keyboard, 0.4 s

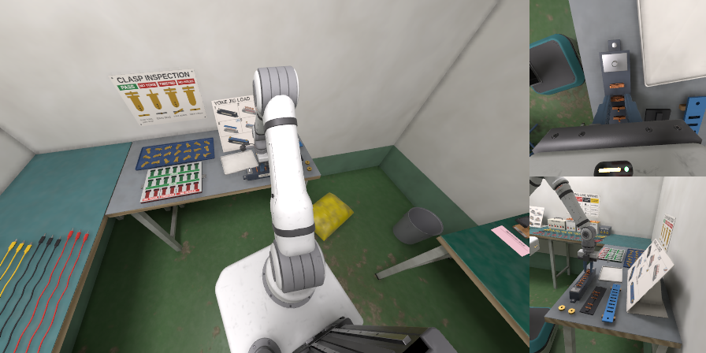R -18 699 641, -1 100 -1, -23 0 97, 25. Camera 766, 0 77 64, 100 0 0

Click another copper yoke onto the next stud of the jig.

> f3 x6
